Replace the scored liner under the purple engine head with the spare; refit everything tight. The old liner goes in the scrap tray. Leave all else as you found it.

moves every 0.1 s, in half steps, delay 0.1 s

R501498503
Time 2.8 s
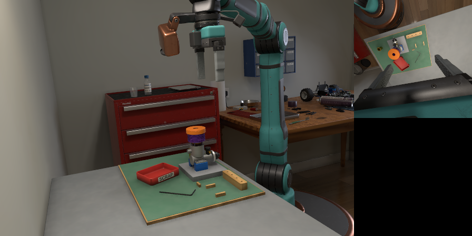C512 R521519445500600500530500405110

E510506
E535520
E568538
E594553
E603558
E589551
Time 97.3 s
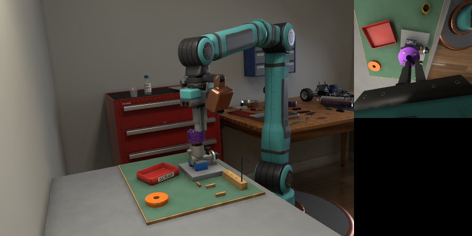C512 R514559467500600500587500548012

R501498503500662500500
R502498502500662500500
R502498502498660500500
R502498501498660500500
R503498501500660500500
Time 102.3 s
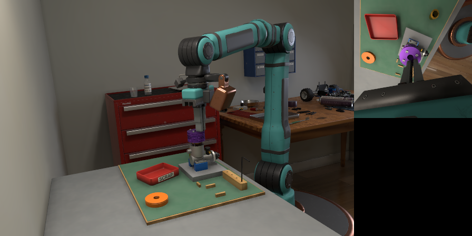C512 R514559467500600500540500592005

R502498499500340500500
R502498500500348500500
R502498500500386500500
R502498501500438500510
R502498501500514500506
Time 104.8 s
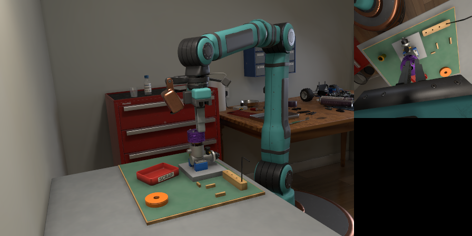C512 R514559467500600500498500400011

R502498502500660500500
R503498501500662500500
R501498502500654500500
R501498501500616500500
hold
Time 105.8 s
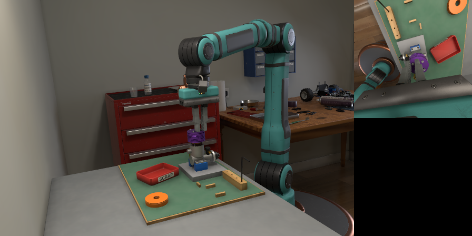C512 R514559467500600500405500469011

R502496501500408500500
R502496501500366500500
R502496501500348500500
R502496501500342500500
R501496502500340500500
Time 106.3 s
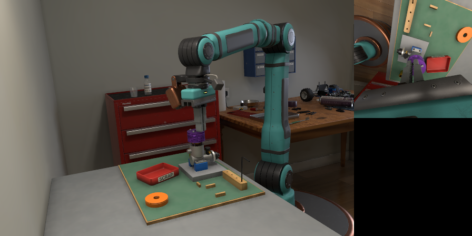C512 R515559467500600500451500413006

R500496500500340500500
R500496500500340500500
R500496500498340500500
R500496500498338500500
R500496500498338499500
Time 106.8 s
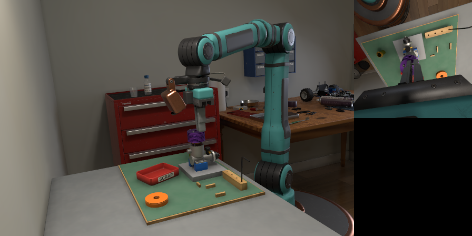C512 R515559467500600500551500414006

R500496500499338502500
R500496500499340501500
R500496500498340501500
R500496500500340500500
R500496500500338500500
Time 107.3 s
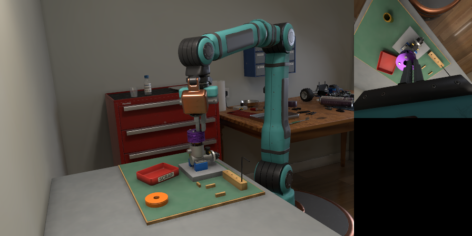C512 R514559467500600500600500500006

R502496500500338500500
R502496500500338500500
R502496501500340500500
R502496501500340500500
R501498501500340500500
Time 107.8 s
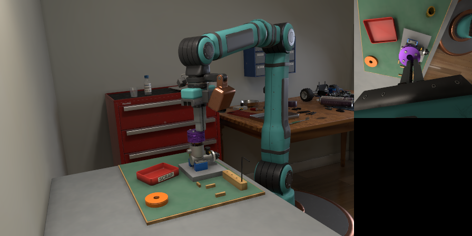C512 R514559467500600500550500587006

R501498502500338500500
R501498502500338500500
R502496502500346500500
R502494500500386500500
R502492501502432501500
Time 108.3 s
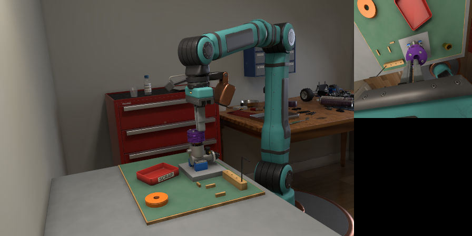C512 R514559467500600499454501589006

hold
hold
R502496501500496500500
hold
hold
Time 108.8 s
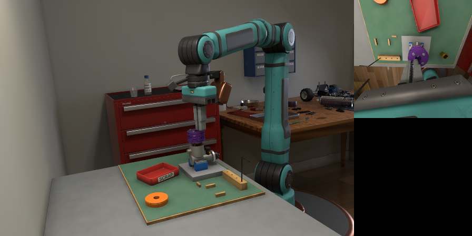C512 R514558467500600500443500582006

hold
R500500503
R502504504500500500510
R502504504500500500506
hold
R502500501
R502496501500502500500
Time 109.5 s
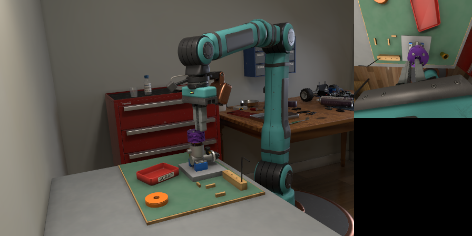C512 R514559467500600500442500582012

R502482501500510500500
R500466503500526500500
R498460503500560500500
R497466505500596500500
R495476504500622500500
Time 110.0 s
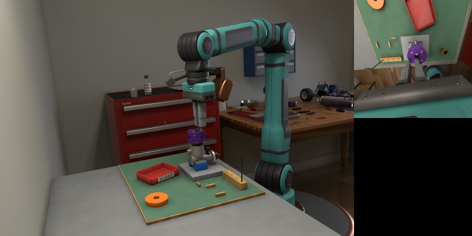C512 R514554467500600500463500593012

R494484504500636500500
R495488505500642500500
R494492504498644500500
R495496505498646500500
R495496504498646501500
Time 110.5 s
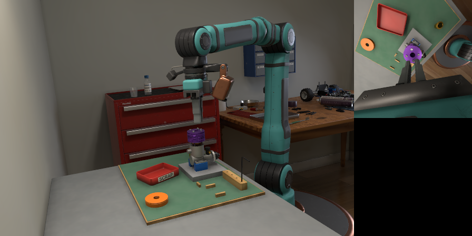C512 R513552467500600500550500586012

R496498505500646500500
R494498505500644500500
R495498506500644500500
R495498506500644500500
R496498505500646500500
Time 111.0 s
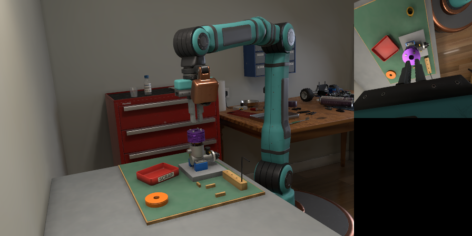C512 R511552468500600500599500510012

R496500504500646500500
R494500504500646500500
R495500504500644500500
R496500504500644500500
R496500505500644500500
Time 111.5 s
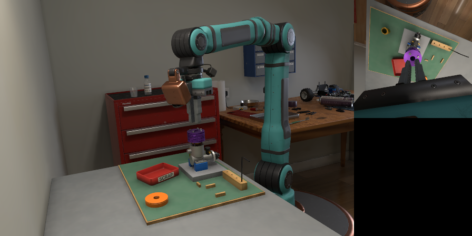C512 R510553468501600500567499426012

R495502506500646500500
R494502506500646500500
R493502506502646501500
R495500505502644500500
R494500504500644500500
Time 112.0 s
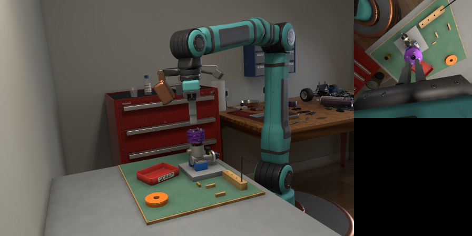C512 R509554469500600500479500402012

R495500505500644500500
R495502504500646500500
R496502505500646500500
R496502504500646500500
R495500504500644500500
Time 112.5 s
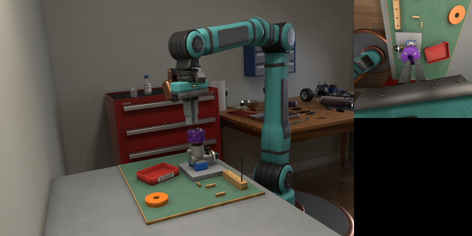C512 R508554470500600500409500459012

R494500504500644500500
R495500505500638500500
R496500504500620500500
R497500505500594500500
R499500503500560500500
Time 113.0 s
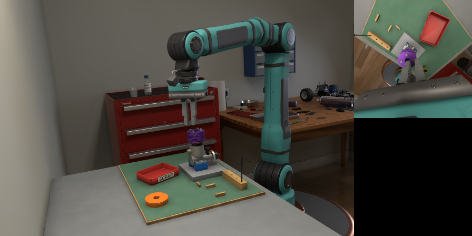C512 R507555470500600500409500541012

hold
R501498502500514500500
hold
hold
hold
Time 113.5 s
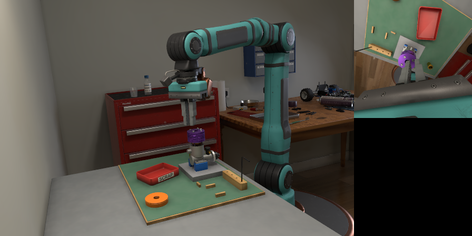C512 R506555470500600500416500554012

R501506502
R501516502
R501524502
R501524502
R501518502
hold
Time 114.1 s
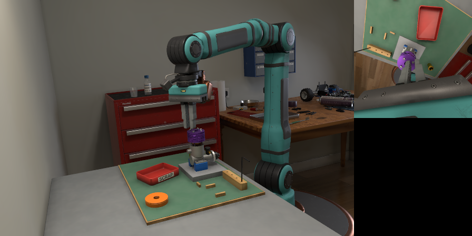C512 R506558470500600500416500554012

hold
hold
R503498501500500500489
hold
hold
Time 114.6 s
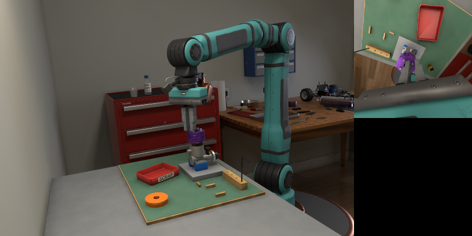C512 R506559470500600500416500554006

hold
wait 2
R501498502500454500500
R501498502500408500500
R501498502500366500500
R501498502500350500500
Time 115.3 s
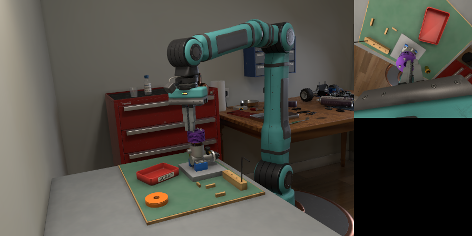C512 R506559470500600500403500523006

R500498502500344500500
R500498502500340500500
R500498502500340500500
R499498502499340502500
R499498502499340502500
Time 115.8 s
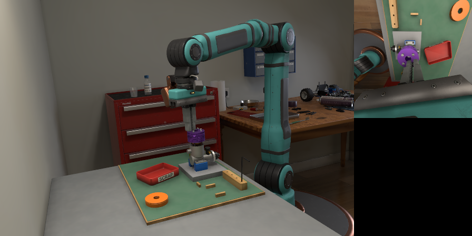C512 R507559470501600500430501429006

R499498501499340501500
R498498501498338501500
R498498501498338501500
R498498500498338500500
R498498500498340502500
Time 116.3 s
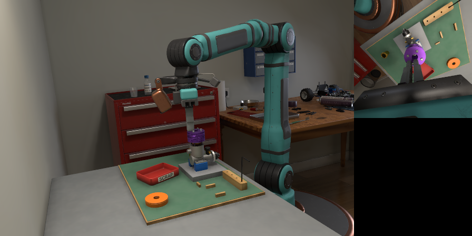C512 R507559471501600501527500404006

R498498499498340501500
R498498499497340501500
R498498499499340502500
R499498498498340501500
R499498498498340501500
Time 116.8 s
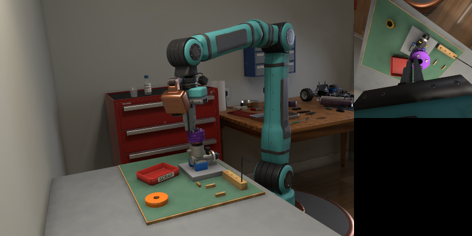C512 R506559471500600501597500474006

R499498498498340501500
R500498498498338500500
R500498498498338500500
R501498498498338499500
R501498498498340499500
